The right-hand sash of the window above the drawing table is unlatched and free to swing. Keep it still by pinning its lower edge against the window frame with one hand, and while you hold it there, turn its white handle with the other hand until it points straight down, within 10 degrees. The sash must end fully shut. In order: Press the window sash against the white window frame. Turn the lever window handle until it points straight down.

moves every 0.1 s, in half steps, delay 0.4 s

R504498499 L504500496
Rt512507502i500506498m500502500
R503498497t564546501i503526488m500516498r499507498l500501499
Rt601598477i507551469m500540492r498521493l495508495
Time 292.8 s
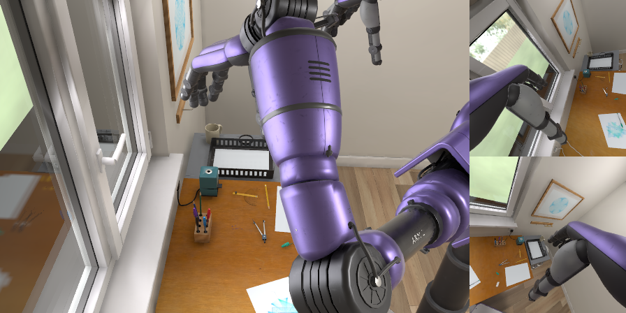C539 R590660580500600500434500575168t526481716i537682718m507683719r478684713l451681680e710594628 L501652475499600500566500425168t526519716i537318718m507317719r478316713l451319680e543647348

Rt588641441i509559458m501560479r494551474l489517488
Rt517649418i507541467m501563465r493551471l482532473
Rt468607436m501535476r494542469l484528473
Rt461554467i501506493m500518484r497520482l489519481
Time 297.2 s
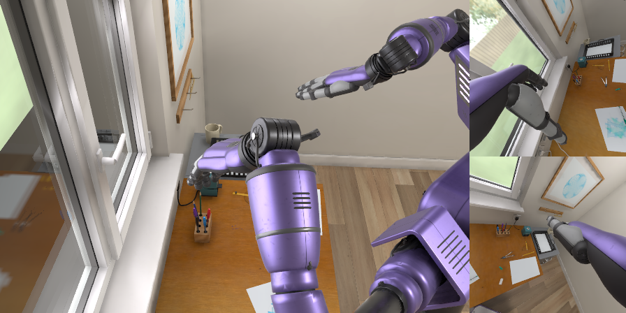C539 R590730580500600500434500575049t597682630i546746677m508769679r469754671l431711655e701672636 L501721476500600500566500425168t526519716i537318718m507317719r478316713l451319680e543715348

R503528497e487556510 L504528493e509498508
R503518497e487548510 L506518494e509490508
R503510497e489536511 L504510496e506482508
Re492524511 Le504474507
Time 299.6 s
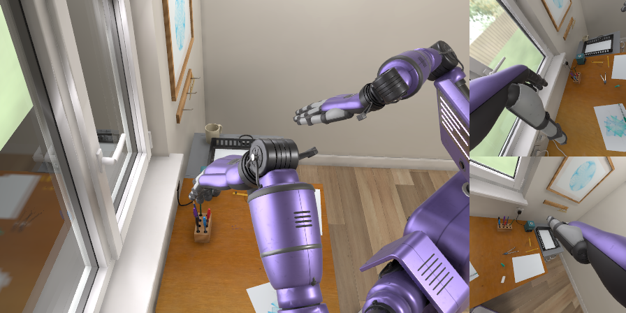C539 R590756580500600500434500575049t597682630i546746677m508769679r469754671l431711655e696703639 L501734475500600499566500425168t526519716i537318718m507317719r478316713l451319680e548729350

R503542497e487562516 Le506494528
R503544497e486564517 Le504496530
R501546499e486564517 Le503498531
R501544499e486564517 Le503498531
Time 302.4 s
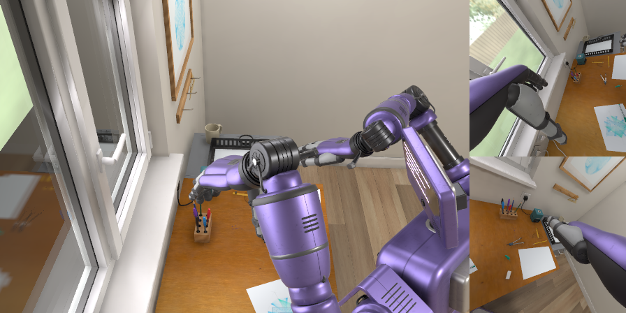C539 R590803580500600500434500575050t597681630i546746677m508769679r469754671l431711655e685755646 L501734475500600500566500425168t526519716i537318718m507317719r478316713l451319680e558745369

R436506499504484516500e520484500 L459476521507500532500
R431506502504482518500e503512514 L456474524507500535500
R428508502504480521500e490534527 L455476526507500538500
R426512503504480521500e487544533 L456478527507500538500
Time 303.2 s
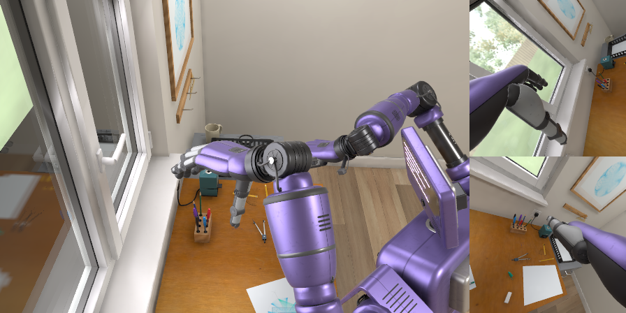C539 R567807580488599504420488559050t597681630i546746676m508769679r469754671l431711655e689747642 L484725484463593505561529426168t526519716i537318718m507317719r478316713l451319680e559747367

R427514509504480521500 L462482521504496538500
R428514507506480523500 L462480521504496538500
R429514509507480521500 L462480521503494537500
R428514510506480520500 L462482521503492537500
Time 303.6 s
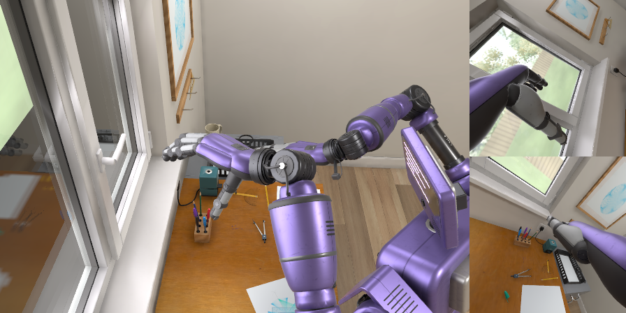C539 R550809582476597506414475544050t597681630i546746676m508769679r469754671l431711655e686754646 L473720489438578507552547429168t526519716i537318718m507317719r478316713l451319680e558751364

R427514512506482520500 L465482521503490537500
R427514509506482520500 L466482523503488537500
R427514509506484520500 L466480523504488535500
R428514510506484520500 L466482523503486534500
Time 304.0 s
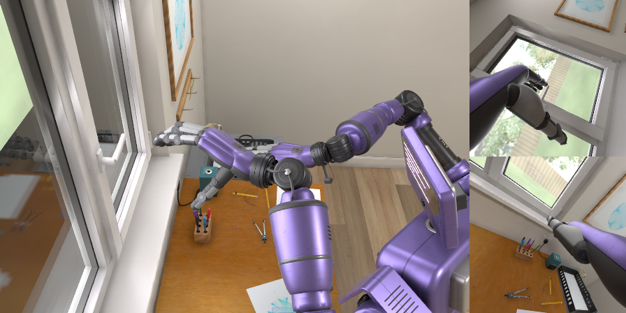C539 R533812584464593507411464528050t597681630i546746676m508769679r469754671l431711655e683763650 L463714494419558504541562433168t526519716i537318718m507317719r478316713l451319680e556754363

R427516512506484520500 L468484521506482531500
R427514509506486520500 L469482526509482531500
R427514509506488520500 L472482526511480528500
R426514506506488520500 L472486523516478524500
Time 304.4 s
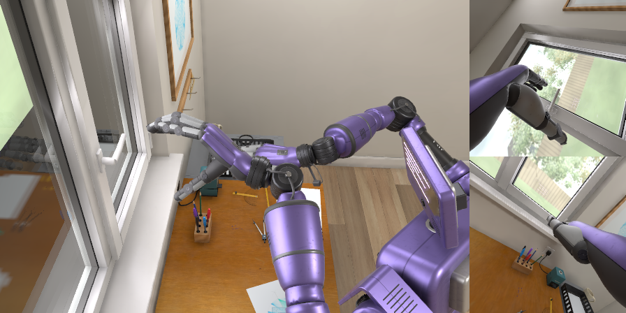C539 R516815586455589506412454513050t597681630i546746676m508769679r469754671l431711655e678771652 L454708498406535497530574440168t526519716i537318718m507317719r478316713l451319680e553754365

R425516507504488518500e459582499 L475488526520480520500
R426516506503490517500e455584492 L478492528524480515500e479458569
R426518506504492516500 L479496527527482510500e467452616
R426520503504492516500 L480502528530484507500e462458620
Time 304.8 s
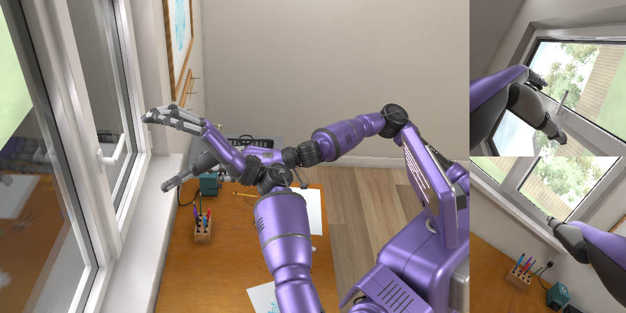C539 R499819588446584505416446500050t597681630i546746676m508769679r469754671l431711655e672780651 L447703503402516484521585452168t526519716i537318718m507317719r478316713l451319680e548749374

R424514503504494516500 L480500528534490505500e464466608
R429522500503496514500 L482510521534494503500
R426524495501498513500 L473516516534498500500
R428528496501500510500 L466524517533502498500
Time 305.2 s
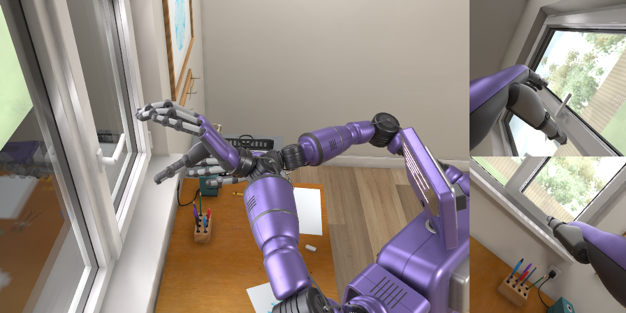C539 R482823589440580503420440490050t597681630i546746676m508769679r469754671l431711655e663789647 L442702508404511474518595473168t526519716i537318718m507317719r478316713l451319680e543740391

R435526495 L455532514528504500500
R445526493e452564449 L449540509521506501500
R456524496e455574458 L451540504513504501500
R465524499500502506500e463568463 L458534503
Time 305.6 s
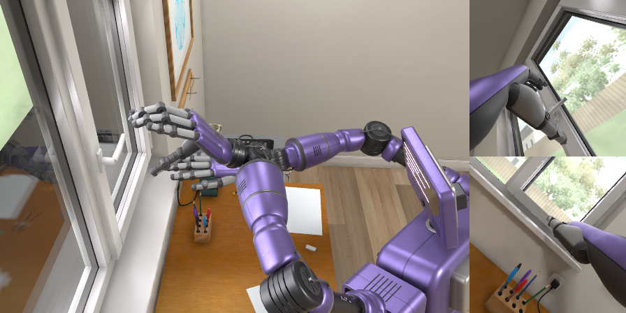C539 R466828589436577501424437486050t597681630i546746676m508769678r469754671l431711655e654794638 L436705513405517475518598501168t526519716i537318718m507317719r478316713l451319680e537736407

R477514500 L472522503
R487506499 L486512500
R497502497 L496504496
L500500497
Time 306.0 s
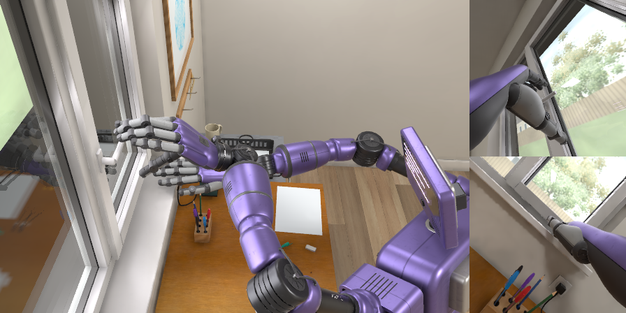C539 R454834589436577501424437485050t597681630i546746676m508769678r469754671l431711655e645800628 L425714516404521481518597515168t526519716i537318718m507317719r478316713l451319680e530741412

hold
hold
hold
hold
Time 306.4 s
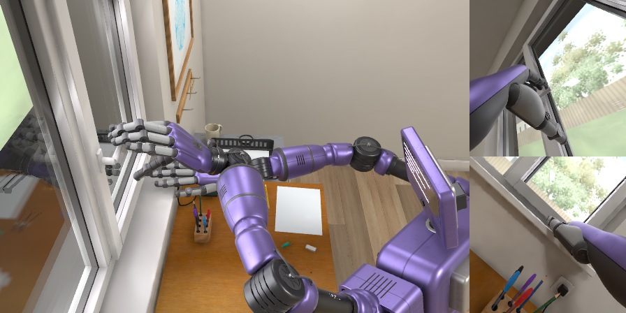C539 R451836589434575501425435486050t597681630i546746676m508769679r469754671l431711655e642804624 L422717516404520480518597514168t526519716i537318718m507317719r478316713l451319680e528743413

L503498497
R507500496 L504496496
hold
hold
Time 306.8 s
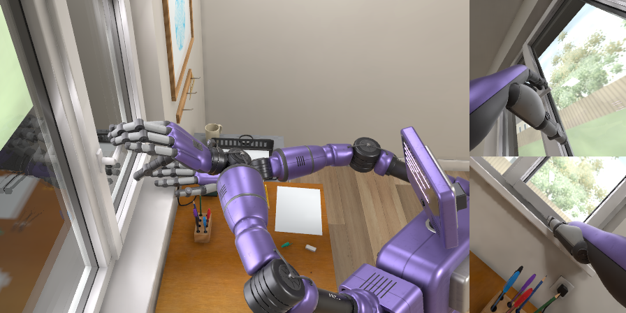C539 R451836589434575502426435486050t597681630i546746676m508769679r469754671l431711655e642805625 L422717516404520481518597514168t526519716i537318718m507317719r478316713l451319680e528743413

hold
hold
R503502494
R496502496
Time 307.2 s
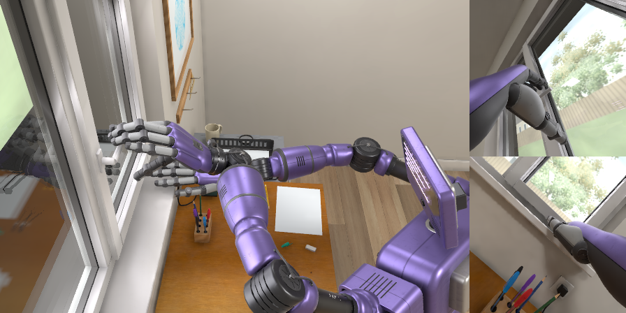C539 R451835589434575502426435486050t597681630i546746676m508769679r469754671l431711655e642805625 L422716516404520481518597514168t526519716i537318718m507317719r478316713l451319680e528743413

R486502497
R483500500 L503498497
R486498500500500500500
R492496500
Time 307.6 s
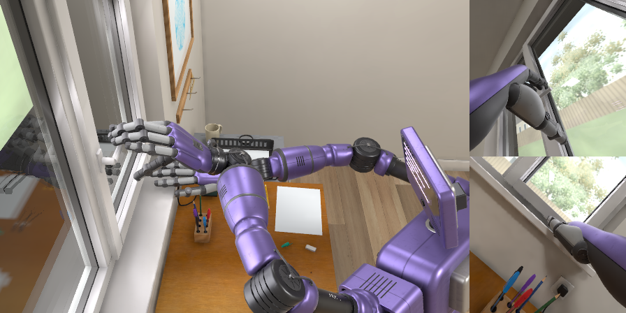C539 R450836589434575501426435486050t597681630i546746676m508769678r469754671l431711655e642805624 L422716516404520481518597514168t526519716i537318718m507317719r478316713l451319680e528743413

R494494500m500500499
R511512494m500499500 L501500499
R511510491500500497500
hold
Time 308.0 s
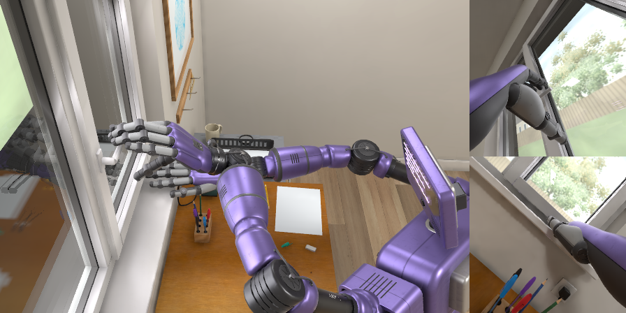C539 R446835589434575500426434485049t597681630i546746677m508768679r469754671l431711655e639803617 L422716516404520481518597514168t526519716i537318718m507317719r478316713l451319680e528743413

L504496499
Rm500501500
hold
R507500496
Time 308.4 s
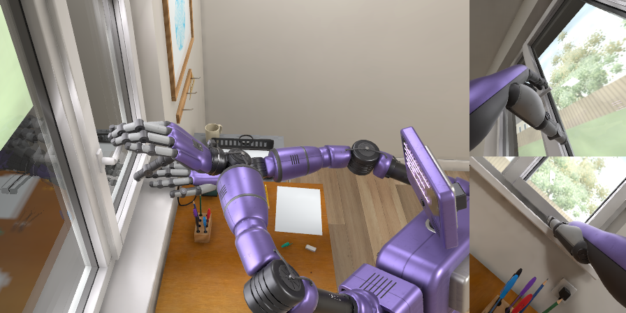C539 R446836589434575501426435485049t597682630i546746676m508767679r469754671l431711655e639803618 L422717516404520481518597514168t526519716i537318718m507317719r478316713l451319680e528743413

hold
R507502496m499501498
Rm499502497
Rm499503496
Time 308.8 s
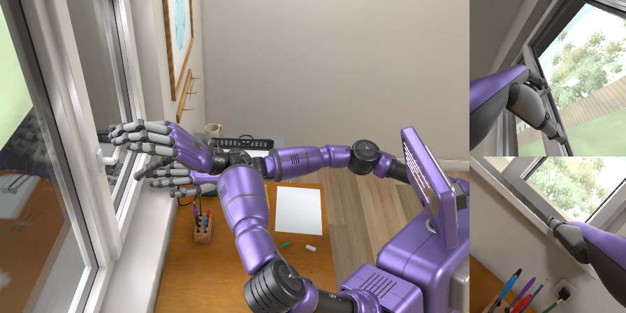C539 R446836589434575501425435485049t597682630i546746676m508768679r469754671l431711655e639803617 L422717516404520481518597514168t526519716i537318718m507317719r478316713l451319680e528743413

hold
L501500496497500500500
R513502501 L501506496493500499500
R511502500 L501512496493500499500
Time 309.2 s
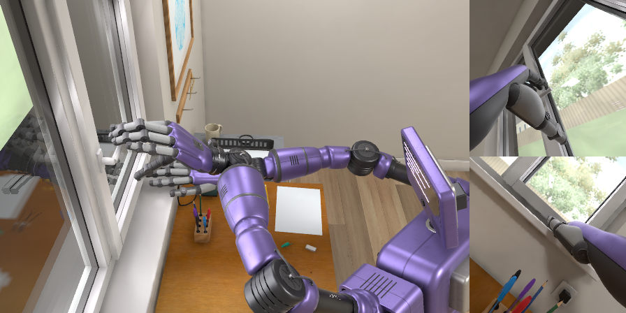C539 R445836589432573499428433484049t597682630i546746676m507767680r469754671l431711655e638804617 L422717516404520481518597514168t526519716i537318718m507317719r478316713l451319680e528743413

L501518499496500499500
L500520497494500497500
Rm502500500 L499522493489500497500
R517496500 L497522486484500496500
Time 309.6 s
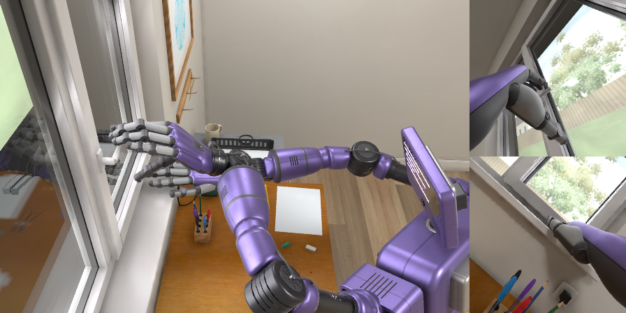C539 R444836588432573499428432484050t597682630i546746676m507769677r469754671l431711655e638804617 L422718516404520480518598511168t526519716i537318718m507317719r478316713l451319680e528743412

R517496500m503500501 L496524482480500494500
Rm504500501 L494526477476500493500
L489532475475500492500i500505502
Rm504501499 L486540472473500490500i500509503
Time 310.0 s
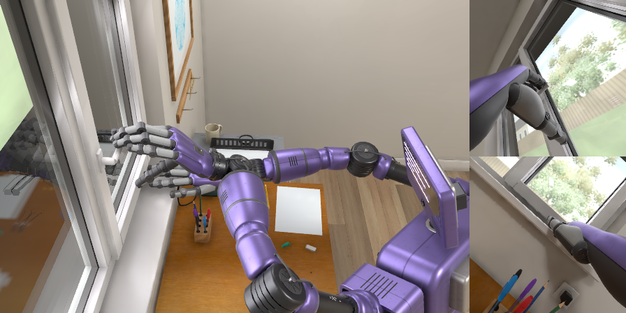C539 R444836588431572498429431483050t597682630i546746676m505769677r469754671l431711655e638805617 L422722516404520478520598504168t526519716i537317718m507317719r478316713l451319680e528744410

Rm503502497 L483546469472498489500i501515506
R511502497 L479552465469498486500i501521508
R510502496 L476552456466498483500i502524509m500504501e508508477
R508502494m500500499 L476548451463496480500i502526510
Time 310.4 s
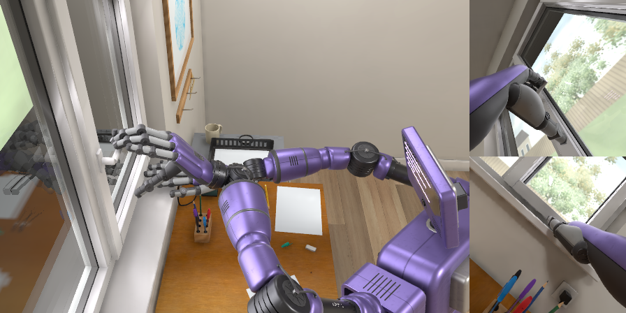C539 R444836588431573499428432484050t597682630i546746676m508769679r469754671l431711655e638805616 L423725511405517475521597486168t526519716i536305713m507315719r478316713l451319680e530746403

L474546446462494479500i503529510m500505501
Rm500499500 L474544444462494479500i503532511m500505501
L477540441463492478500i503533511m500505501
R510504496m499499502 L478536439463490478500i503536511m500505500
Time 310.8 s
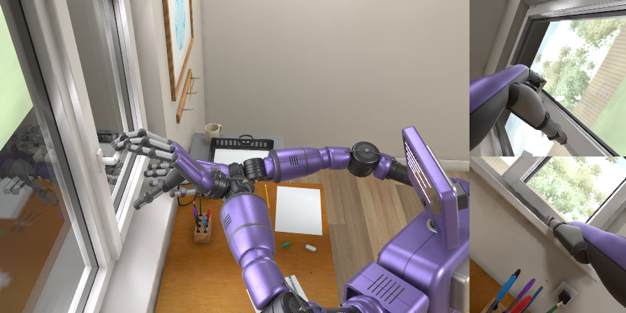C539 R444836589431573500428432483050t597682630i546746676m509769677r469754671l431711655e638805616 L423729506405513472523590464168t526518716i535303712m507314719r478316713l451319680e533749393

Rm499498503 L481528439465488479500i502535510e535464498
L486524438466488478500i501534509
Rm500499501 L493520439465488479500i501534509
R511500497 L497512438463488480500i500533508m500501500
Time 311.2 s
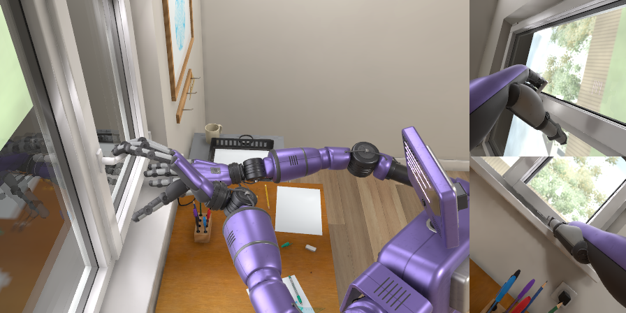C539 R444835589431572500429432483049t597682630i546746676m508768677r469754671l431711655e637805615 L423731498405509469527575440168t526519716i537310715m507318720r478316713l451319680e538754380

Rm502500501 L498508439465488482500m500500501
L501502442465490485500m500498500
R517496497m504499502 L503496441465492485500e538454515
Rm505499502 L501494442466494486500m500498500e523470511
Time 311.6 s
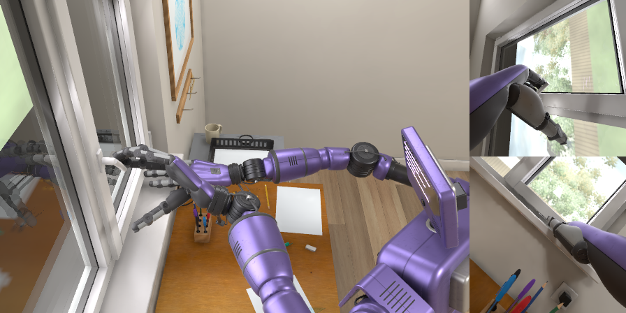C539 R443836589430571499430431482049t597682630i546746676m506768678r469754671l431711655e637805616 L424733490407507465533554422168t526519716i538317718m507320719r478316713l451319680e548752372

Rm505499501 L500490443467494487500i500529507m500499500e516474513
Rm505500499 L497490449470494490500e504482516
R518496501m504498502 L497490452476496490500e489494514
Rm503498502 L497490455480496492500e482498516
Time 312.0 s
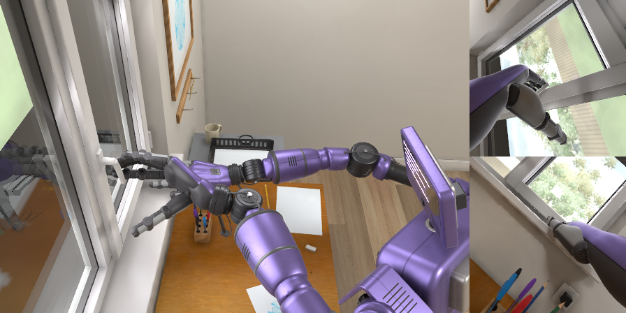C539 R443836588430571498431430481050t597682630i546746676m505769678r469754671l431711655e638805616 L425731482408504461539528412168t526519716i538318718m507318719r478316713l451319680e560745369

L497490458482496493500i500529507e482492518
Rm501498502 L497490463484494496500e486486523
Rm500497503 L498490465486494497500
L497492466489494497500i500528507
